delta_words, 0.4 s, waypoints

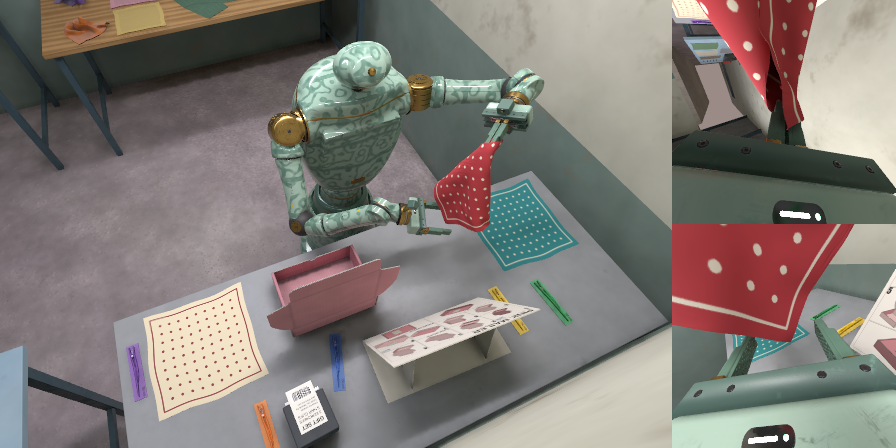R 353 1028 694, 99 14 -4, -4 1 -100, 81. L 398 717 715, -55 19 -82, 72 -38 -57, 2. Base. Camera 2039, 1 84 55, 100 -1 0

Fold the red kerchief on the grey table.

R right 15 up 3 near 4 tipaway 0 L right 0 tipaway 0 close 1 B500500500
